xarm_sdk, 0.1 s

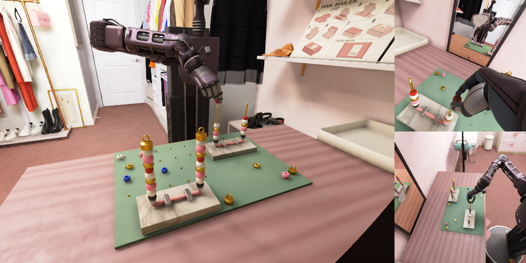R 463 -121 214, 1 42 -91, 100 -1 0, 6, tips 13 26 104, 14 51 106, 5 38 53, -8 36 48, -18 35 43. Base. Camera 993 -434 370, -83 38 -41, 41 91 1
arm.set_servo_cartesian([463.4, -121.1, 213.9, 179.9, -24.6, 89.5])
arm.set_gripper_position(61)
arm.move_thumb(13.0, 26.2, 104.4)
arm.move_index(13.7, 51.2, 105.6)
arm.move_middle(5.4, 37.9, 53.1)
arm.move_ring(-8.1, 35.8, 47.7)
arm.move_little(-18.3, 35.0, 43.0)
base.move(0.0, 0.0, 0.0)

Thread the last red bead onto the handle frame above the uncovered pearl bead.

arm.set_servo_cartesian([463.5, -119.6, 208.0, 179.9, -24.6, 89.5])
arm.set_gripper_position(0)
arm.move_thumb(15.0, 35.2, 102.4)
arm.move_index(14.9, 41.8, 102.5)
arm.move_middle(5.4, 37.8, 53.7)
arm.move_ring(-8.6, 36.4, 47.2)
arm.move_little(-18.0, 34.9, 43.5)
base.move(-0.1, 0.0, 0.0)
